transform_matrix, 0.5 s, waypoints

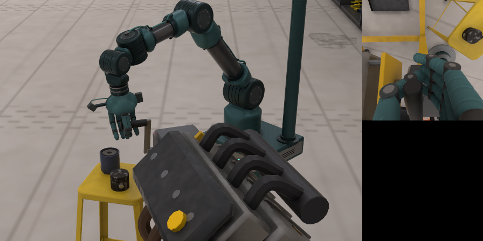R 634 30 1013, -9 4 -99, -42 -91 1, 0, tips 0 -7 142, 35 -6 141, 12 3 147, -12 3 147, -35 -1 145. Camera 1616 1355 1803, -62 -67 -41, -73 68 0
matrix: 0.905 -0.416 -0.093 0.634 -0.414 -0.909 0.036 0.030 -0.100 0.006 -0.995 1.013; gripper: 0.000; thumb: 0.000 -0.007 0.142; index: 0.035 -0.006 0.141; middle: 0.012 0.003 0.147; ring: -0.012 0.003 0.147; little: -0.035 -0.001 0.145

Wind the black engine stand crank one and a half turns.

matrix: 0.902 -0.420 -0.096 0.619 -0.418 -0.907 0.042 -0.001 -0.105 0.003 -0.994 1.004; gripper: 0.008; thumb: 0.000 -0.016 0.143; index: 0.035 0.010 0.145; middle: 0.012 0.015 0.147; ring: -0.012 0.015 0.147; little: -0.035 0.013 0.146
